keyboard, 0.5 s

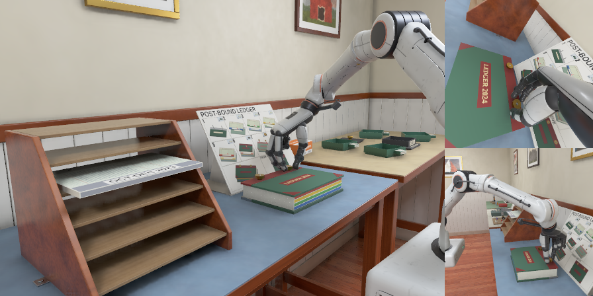R 220 274 1162, 0 100 1, -98 0 -18, 26, tips 22 41 177, 38 87 178, 7 91 178, -14 60 88, -31 58 79. Base. Camera 351, 0 18 98, 100 2 0

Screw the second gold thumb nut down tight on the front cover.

> x25 thumb 3 19 -3 index -5 -10 -2 middle 2 -12 -3
